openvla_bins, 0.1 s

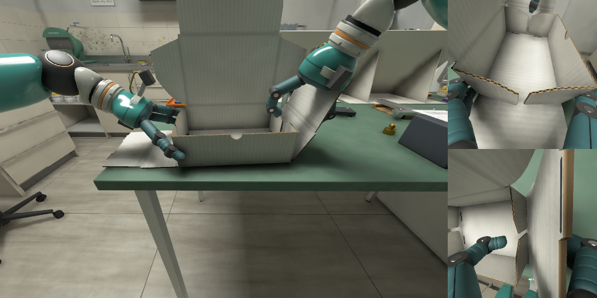R 141 -64 358, -32 62 71, 95 23 23, 43, tips 0 -31 129, 12 28 130, -12 29 130. L -86 -30 368, 82 43 37, 11 52 -85, 126, tips 0 89 137, 12 -85 140, -12 -83 141. Base. Head 0 32. Camera 202, 0 -85 -52

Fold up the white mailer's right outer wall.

139 118 123 127 130 125 87 128 128 128 128 130 128 128 130 128 128 128 128 128 128 128 255 128 128 128 128 128 128 128 128 128 128 128 128 128 128
